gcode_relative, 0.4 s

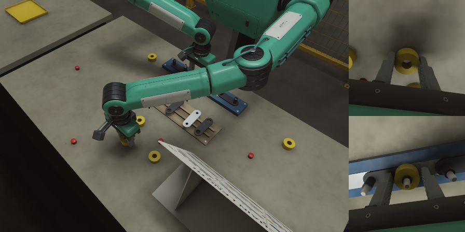R 368 22 37, 1 -1 -100, 0 -100 1, 48. L 766 41 32, -1 -1 -100, 1 -100 1, 38. Base. Camera 987 446 742, -45 -40 -80, -68 73 2

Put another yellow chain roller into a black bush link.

T1 G91 G1 X11.7 Y-12.2 Z54.2 A0.0 B0.0 C0.0 S58.4
T2 G91 G1 X-44.8 Y5.2 Z64.3 A0.0 B0.0 C0.0 S27.9
